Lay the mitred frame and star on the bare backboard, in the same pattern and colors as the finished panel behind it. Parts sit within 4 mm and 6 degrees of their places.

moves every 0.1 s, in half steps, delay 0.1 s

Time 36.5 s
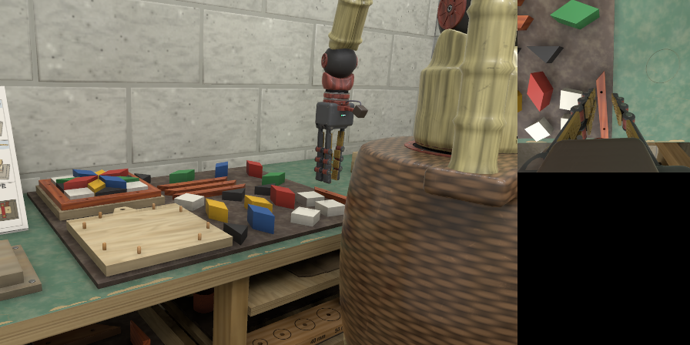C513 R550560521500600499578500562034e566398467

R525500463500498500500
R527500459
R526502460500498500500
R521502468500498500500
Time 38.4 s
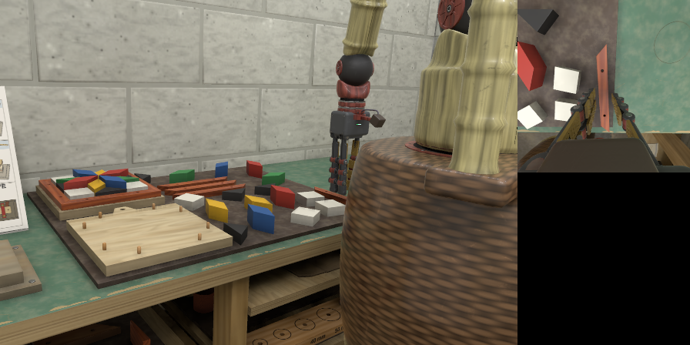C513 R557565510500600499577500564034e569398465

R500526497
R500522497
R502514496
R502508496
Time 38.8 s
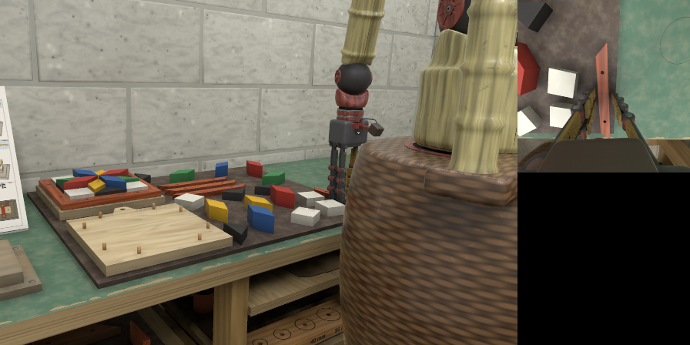C513 R557570510501600499577500564034e568402469

hold
hold
R500500497500500500478
hold
hold
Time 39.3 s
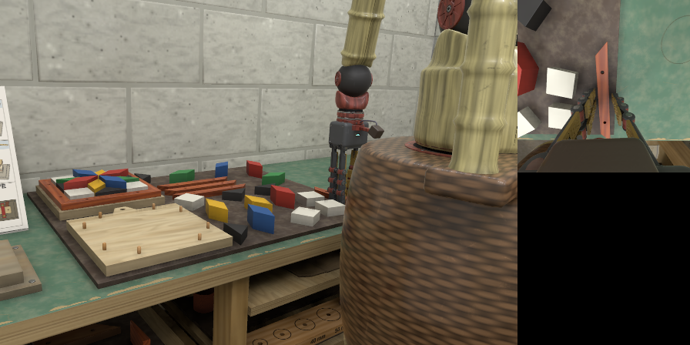C513 R557570510501600499577500563034e568402469

hold
hold
hold
hold
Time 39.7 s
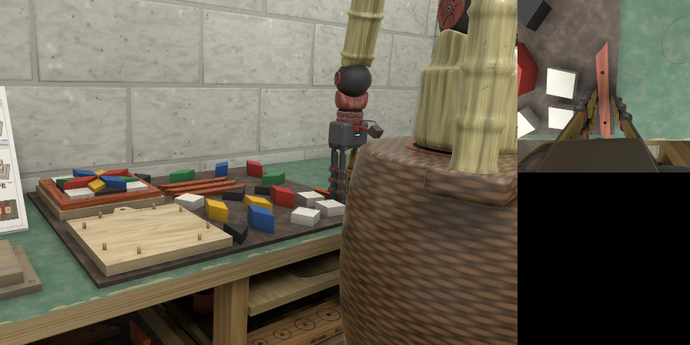C513 R557570510501600499577500563024e568402469

hold
hold
hold
R502488499
R502474499
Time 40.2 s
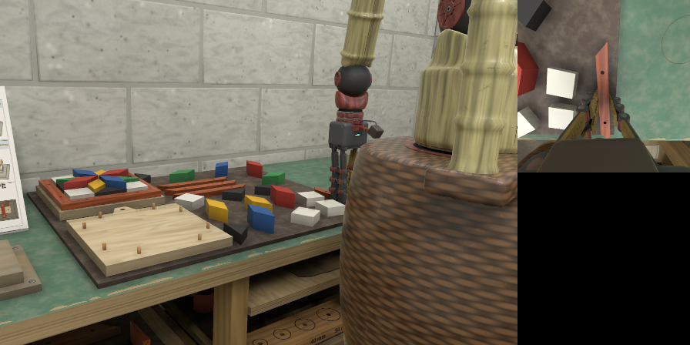C513 R557570510501600499577500563021e568402469

R500454497
R500444493
R490446485500506500500
R476460473500514500500
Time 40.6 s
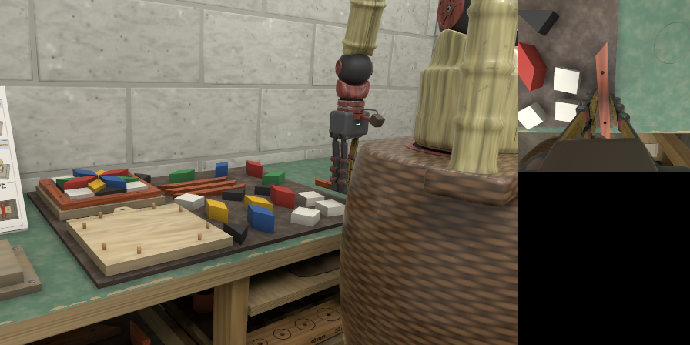C513 R557562510501600499577500563021e569396464

R454478452498524501500
R437492434498532501500
R427500420498536501500
R423500417500540500500
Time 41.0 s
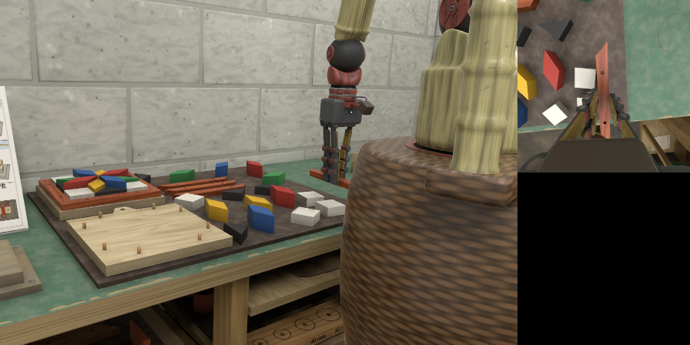C513 R548557501501600499586500551021e565391456

R419500415500542503500
R419500415500542503500
R419500415500542503500
R420500414498542501500
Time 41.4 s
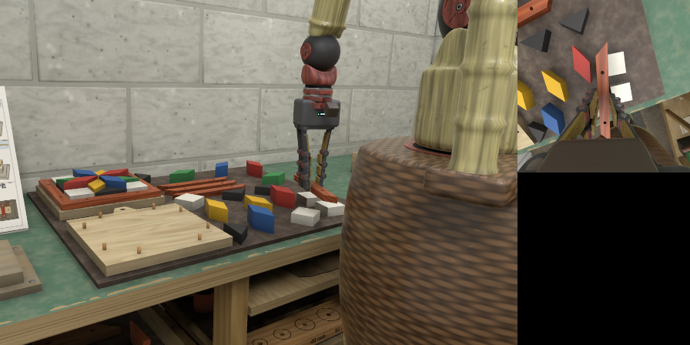C513 R532557485501600500597499524021e555389447

R420502414497542502500
R420502414497542502500
R420500417498544504500
R420500417500544503500
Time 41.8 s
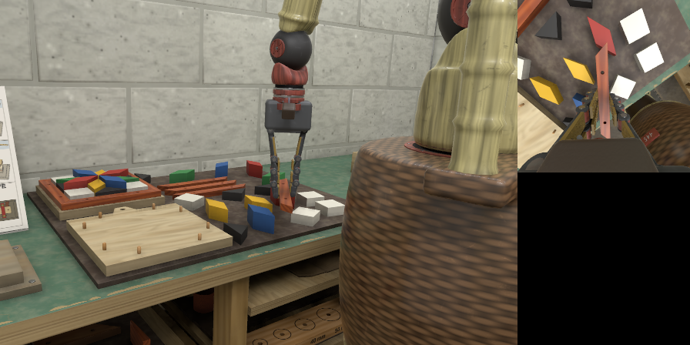C513 R515557468502600499600498494021e546389438

R420502414498542501500
R419502415498542501500
R419500415497542502500
R420500417498542504500
